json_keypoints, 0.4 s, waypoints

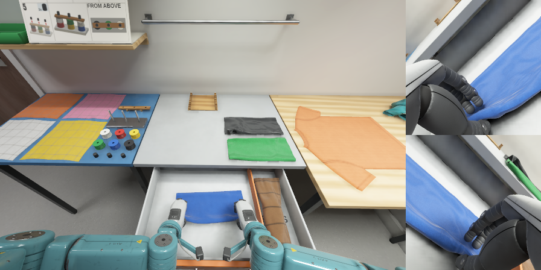R 377 -130 671, 19 0 -98, 98 -1 19, 21, tips 15 29 124, 21 65 125, 4 65 125. L 381 76 671, 19 0 -98, -98 1 -19, 21, tips 15 -29 124, 21 -65 125, 4 -65 125. Base. Head 0 45. Camera 179 0 1292, 71 0 -71, 0 -100 0
{"right": {"points": [354.8, -130.3, 789.1, 357.1, -130.3, 667.4, 397.4, -130.6, 675.1], "thumb": [14.9, 29.1, 124.2], "index": [21.0, 65.0, 125.1], "middle": [3.9, 65.1, 125.2]}, "left": {"points": [357.8, 75.9, 788.9, 360.5, 76.2, 667.2, 400.8, 75.6, 675.0], "thumb": [15.0, -28.8, 123.9], "index": [21.5, -64.7, 125.1], "middle": [4.2, -64.9, 125.1]}, "base": [0.0, 0.0, 0.000], "head": [0.001, 0.785]}

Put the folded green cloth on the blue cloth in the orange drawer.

{"right": {"points": [351.5, -130.4, 790.8, 345.1, -130.4, 668.8, 390.6, -130.8, 675.1], "thumb": [14.9, 26.1, 124.2], "index": [20.9, 66.7, 125.0], "middle": [3.9, 66.8, 125.3]}, "left": {"points": [354.3, 76.0, 790.3, 348.7, 76.3, 668.4, 393.3, 75.7, 674.6], "thumb": [15.0, -26.8, 123.9], "index": [21.5, -67.7, 125.1], "middle": [4.1, -67.4, 125.1]}, "base": [-0.1, 0.0, 0.000], "head": [0.003, 0.784]}
